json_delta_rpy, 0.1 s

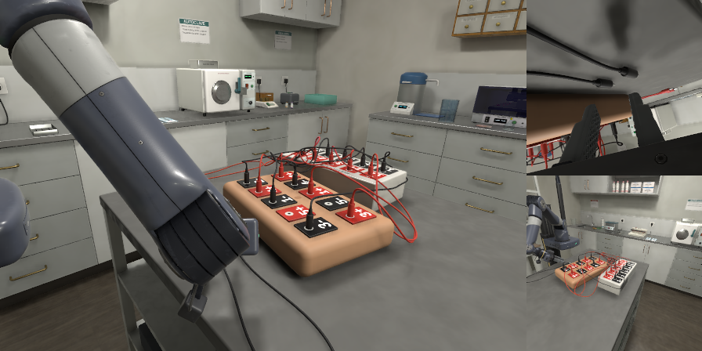R 421 -311 901, 51 68 -53, -80 60 -1, 34. Base. Camera 190 -686 1170, 61 72 -34, 77 -64 2

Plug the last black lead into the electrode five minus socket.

{"arm": {"position": {"x": 9.3, "y": 7.7, "z": -2.7}, "rotation": {"roll": 0.0, "pitch": 0.0, "yaw": -0.3}}}
